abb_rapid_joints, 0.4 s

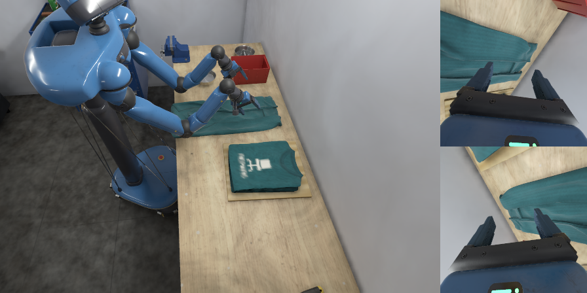R joints -7 36 108 -1 -107 -72, 671 -143 1055, 60 6 -79, -79 21 -58, 83. L joints -14 37 107 -1 -109 -67, 655 80 1050, 55 -11 -83, 82 21 52, 83. Torso joints 605. Base. Camera 349 -1022 1991, 11 57 -81, 99 -15 3
T_ROB_R: MoveAbsJ [-7.3,36.0,108.0,-0.7,-106.6,-72.3], vmax, fine, tool0;
T_ROB_R: g_MoveTo 82.8;
T_ROB_L: MoveAbsJ [-13.7,36.7,106.9,-1.3,-109.2,-66.6], vmax, fine, tool0;
T_ROB_L: g_MoveTo 83.1;
Set_torso [605.0];
Set_base [0.0,0.0,0.0];

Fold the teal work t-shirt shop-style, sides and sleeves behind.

T_ROB_R: MoveAbsJ [-6.0,36.5,104.8,0.8,-102.0,-62.1], vmax, fine, tool0;
T_ROB_R: g_MoveTo 73.9;
T_ROB_L: MoveAbsJ [-15.3,36.0,106.5,1.1,-110.4,-50.0], vmax, fine, tool0;
T_ROB_L: g_MoveTo 73.9;
Set_base [0.1,0.0,0.0];
